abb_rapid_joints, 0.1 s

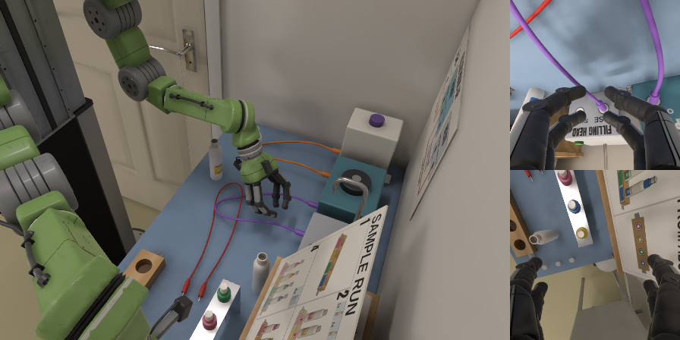R joints 27 14 60 44 117 155 101, 539 -417 276, 5 3 -100, 97 -22 4, 126, tips 18 -74 147, 18 74 147, -18 74 147, -18 -74 147. L joints -9 -23 32 91 29 -77 -83, 515 95 88, 53 -21 -82, 38 92 1, 21, tips 18 19 146, 18 -19 147, -18 -19 146, -18 19 146. Torso joints 811. Base. Camera 710 -512 867, -27 65 -71, 91 41 3
T_ROB_R: MoveAbsJ [27.1,13.5,60.1,43.7,117.1,155.1,100.8], vmax, fine, tool0;
T_ROB_R: g_MoveTo 126.1;
T_ROB_R: Set_thumb [18.4,-73.9,146.7];
T_ROB_R: Set_index [18.4,73.7,146.7];
T_ROB_R: Set_middle [-18.4,73.7,146.7];
T_ROB_R: Set_ring [-18.4,-73.7,146.7];
T_ROB_L: MoveAbsJ [-9.4,-22.7,31.5,90.6,29.3,-76.9,-82.6], vmax, fine, tool0;
T_ROB_L: g_MoveTo 21.3;
T_ROB_L: Set_thumb [18.3,18.5,146.4];
T_ROB_L: Set_index [18.4,-18.8,146.5];
T_ROB_L: Set_middle [-18.4,-19.1,146.2];
T_ROB_L: Set_ring [-18.4,18.8,146.2];
Set_torso [810.5];
Set_base [0.0,0.0,0.0];

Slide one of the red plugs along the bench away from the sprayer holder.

T_ROB_R: Set_index [18.4,73.6,146.7];
T_ROB_R: Set_middle [-18.4,73.6,146.7];
T_ROB_R: Set_ring [-18.4,-73.6,146.7];
T_ROB_L: MoveAbsJ [-15.1,-21.6,33.6,88.6,32.2,-85.6,-81.7], vmax, fine, tool0;
T_ROB_L: g_MoveTo 21.1;
T_ROB_L: Set_thumb [18.3,19.2,146.3];
T_ROB_L: Set_index [18.4,-18.6,146.6];
T_ROB_L: Set_middle [-18.4,-19.3,146.1];
T_ROB_L: Set_ring [-18.4,19.0,146.1];
Set_base [0.2,0.0,0.0];
